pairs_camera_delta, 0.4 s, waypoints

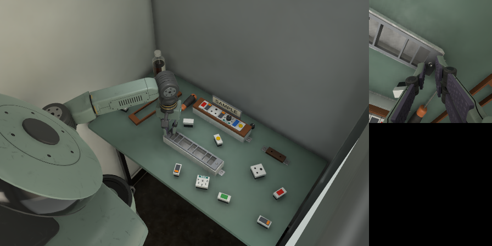R -55 22 1324, 1 60 80, -99 -12 10, 17. Base. Camera 1130, -1 -60 -80

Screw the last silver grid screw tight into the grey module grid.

position x=-5 y=+1 z=-1 rotation rx=-0.7 ry=-31.7 rz=-42.9 | base forward=+0 left=+0 turn_left=+0.0
